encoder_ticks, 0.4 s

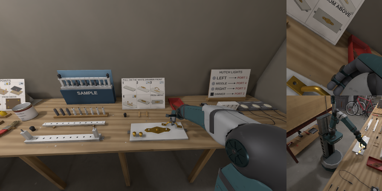R joints -7 9 116 18 8, 574 80 909, 0 8 -100, 100 1 0, 26, tips 15 25 124, 21 66 125, 4 67 125. Torso joints 476. Base. Head 12 31. Camera 28 191 1451, 84 17 -52, 20 -98 0
1972,2154,3365,2251,2137,26,15,25,124,21,66,125,4,67,125,476,0,0,2048,2179,2402

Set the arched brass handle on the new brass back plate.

1972,2155,3368,2246,2137,16,15,30,124,21,61,125,4,59,125,476,0,0,2048,2179,2403
